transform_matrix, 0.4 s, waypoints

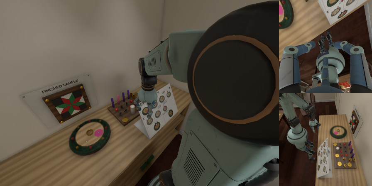R 286 -166 361, 0 -1 -100, -90 -44 1, 57, tips 0 -39 146, 31 17 146, -31 17 146. Base. Camera 30 148 782, 56 -57 -60, -71 -70 0
matrix: 0.436 -0.900 -0.003 0.286 -0.900 -0.436 -0.006 -0.166 0.004 0.005 -1.000 0.361; gripper: 0.057; thumb: 0.000 -0.039 0.146; index: 0.031 0.017 0.146; middle: -0.031 0.017 0.146
base: 0.000 0.000 0.000

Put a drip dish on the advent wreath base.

matrix: 0.842 -0.539 0.009 0.380 -0.539 -0.843 -0.005 -0.150 0.010 -0.001 -1.000 0.343; gripper: 0.065; thumb: 0.000 -0.041 0.146; index: 0.035 0.020 0.146; middle: -0.035 0.020 0.146
base: -0.001 0.000 0.000
